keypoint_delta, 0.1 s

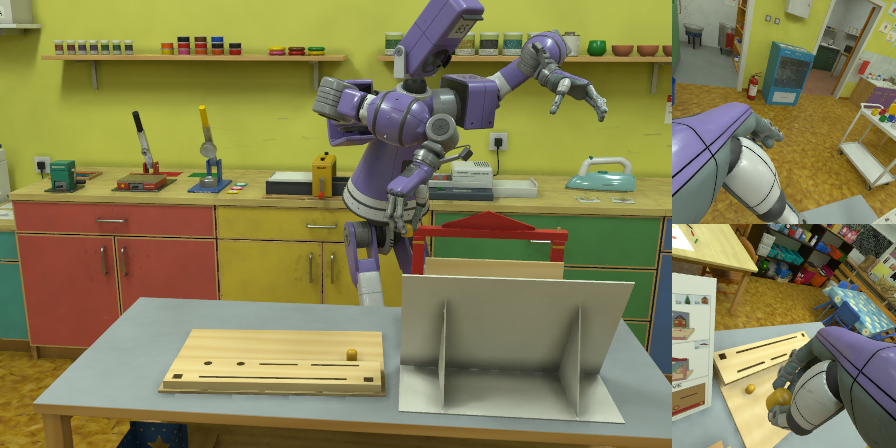R 157 411 1462, 1 100 -1, -85 0 -53, 17, tips 15 32 124, 23 64 125, 6 64 125, -10 43 56. L 607 191 1755, -14 66 -74, -98 0 18, 96, tips 15 12 123, 21 -106 124, 4 -106 125, -13 -107 122. Base. Camera 704, 0 27 96, 100 0 0

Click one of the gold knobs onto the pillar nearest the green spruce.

R501499501487501491513501507t501513496i499494498m500492497r500499500 L501500501 B496506547
